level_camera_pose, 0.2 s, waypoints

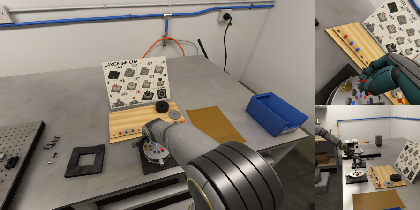R -48 564 415, 0 100 0, -30 0 95, 4, tips 12 30 105, 20 46 105, 5 49 105. Base. Camera 661, 0 65 76, 100 0 0
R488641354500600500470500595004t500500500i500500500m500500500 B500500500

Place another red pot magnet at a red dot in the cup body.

R491644352500600500470500595000t500507498i500499499m500496498
